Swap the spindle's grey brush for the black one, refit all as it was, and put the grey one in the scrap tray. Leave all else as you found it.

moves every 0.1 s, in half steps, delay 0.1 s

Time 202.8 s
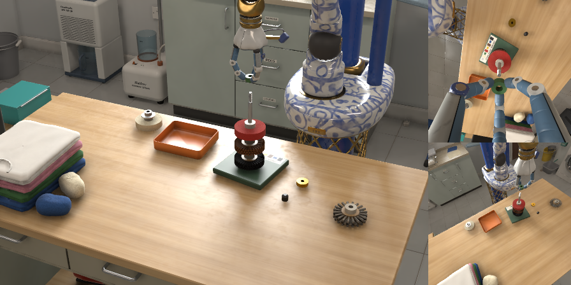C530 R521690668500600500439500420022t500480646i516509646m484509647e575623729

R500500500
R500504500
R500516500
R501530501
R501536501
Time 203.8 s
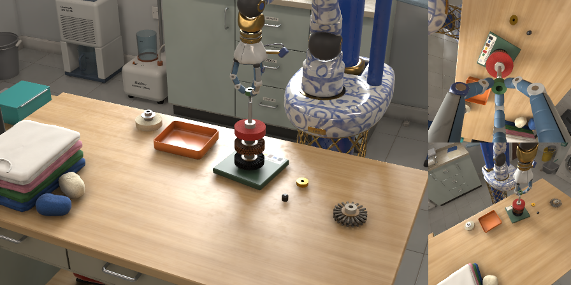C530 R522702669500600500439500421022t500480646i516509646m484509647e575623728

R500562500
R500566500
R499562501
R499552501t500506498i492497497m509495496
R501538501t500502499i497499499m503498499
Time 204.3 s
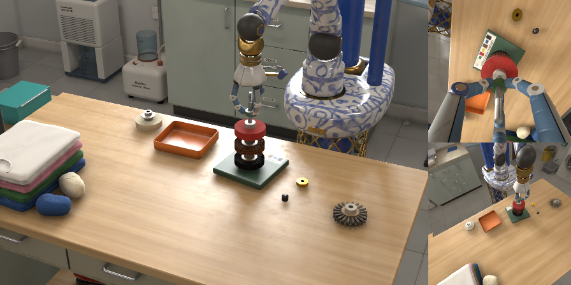C530 R521718668500600500439500421022t500480646i516509646m484509647e573625724

R501524501t500499500i501500500m499500500
R500512500t500499500i501501500m499501500
Rt500498500i501501500m499501500
Rt500498500i502501500m498501500
Rt500495500i505503500m494503500
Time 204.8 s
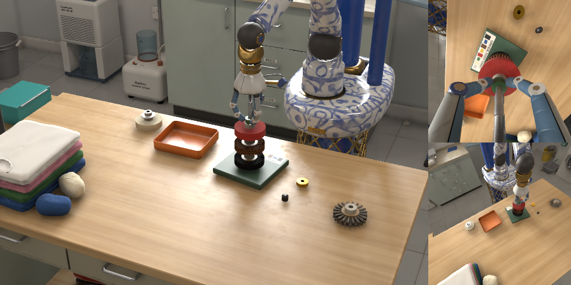C530 R521723668500600500439500421027t500478647i518510647m481510647e572626722

Rt500490500i510505500m491505500
Rt500492500
Ri506503500
R500492500
R500476500
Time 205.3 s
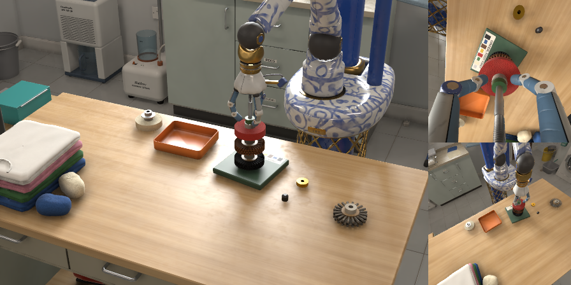C530 R521723668500600500439500421047t500468647i527515647m473515647e572626722

R500454500t500496500i504503500m496503499
R500432500t500490500i509505500m491506499
R500414500t500485500i513508500m487508500
R499402499t500483500i515509500m485509500
R484412512t500483500i516509500m484509500
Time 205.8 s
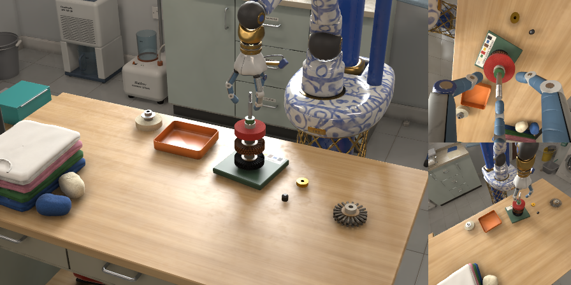C530 R521706668500600500439500421072t500456647i538522647m462522647e574624727

R460436533t500484500i514508500m485508500
R437466552
R424492562
R421514565
R424530565e475508488
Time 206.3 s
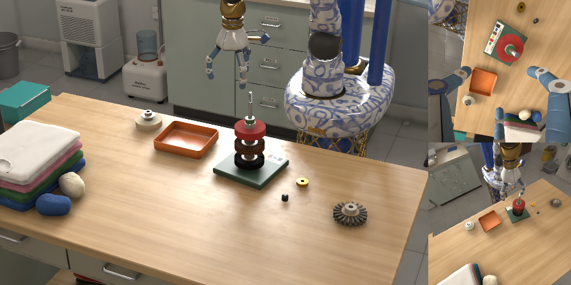C530 R507695680500600499439500420109t500437647i553531647m446531647e572623731

R427542562
R431552558
R432556559
R434558558
R432558557
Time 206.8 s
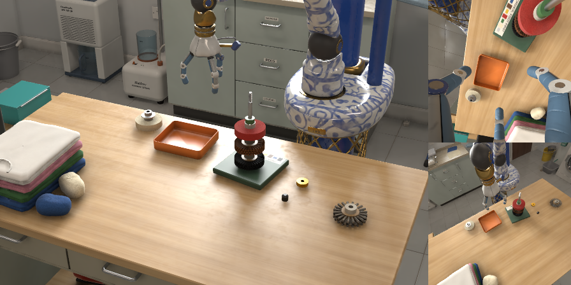C530 R488708697500600500439500420109t500437647i554531647m445531647e563626728

R432558557
R432556557
R434558558
R432558557
R432558557
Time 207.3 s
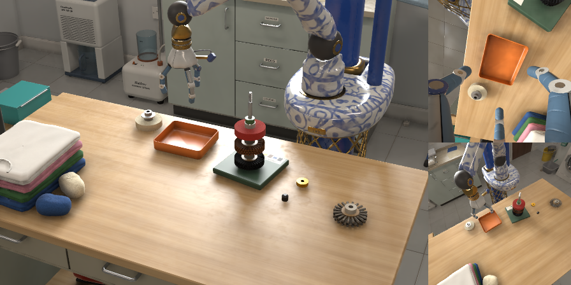C530 R470724713500600500439500420109t500437647i554531647m445531647e547634725

R432556557
R432556557
R432558557
R434558555
R435556554
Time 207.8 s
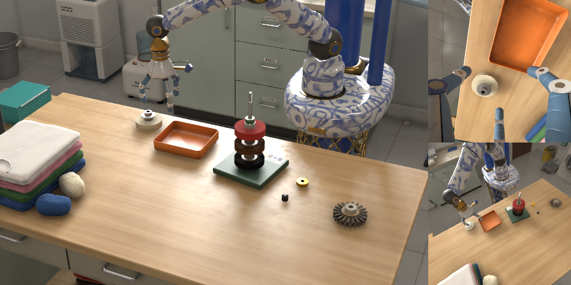C530 R451740729500600500439500420109t500437647i554531647m445531647e529647728

R437552552
R447544543
R463530530
R478518518
R491508505500500500500
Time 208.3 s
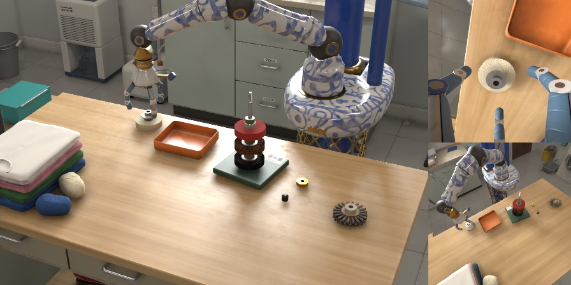C530 R438752741500600500439500420109t500437647i554531647m445531647e515662735

hold
R500498500
hold
hold
R501514501
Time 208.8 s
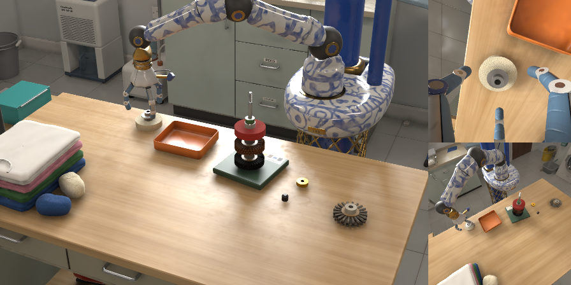C530 R437752742500600500440500420109t500437647i554531647m445531647e514663736

R503528503
R503538503
R501544501e493520493
R501540501e493520490
R500534500t500504500i499499500m502499500e494516494
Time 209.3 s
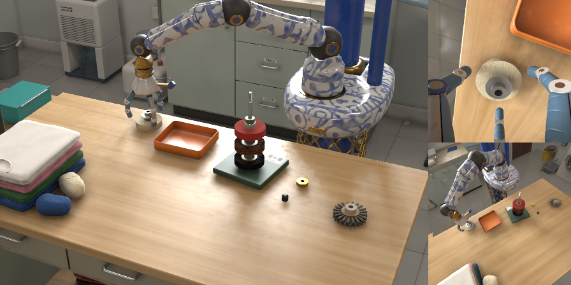C530 R438761742501600500440500420109t500437647i554531647m445531647e513667735

R500520500t500510500i494497500m507497500
R500510500t500513500i491495500m510495500
Rt500509500i491495500m510495500
R500500500t500497500i491495500m509495500
Ri499499500m501499500
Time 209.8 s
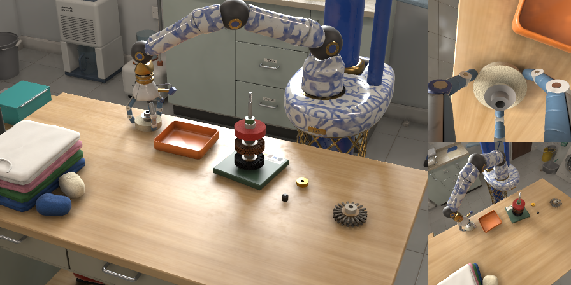C530 R438765742500600500439500420087t500449647i545526647m456526647e512669734

Rt500499500i496498500m504497500
Rt500505500i493496499m508496499
hold
Rt500510499i487493498m513493498
Rt500510499
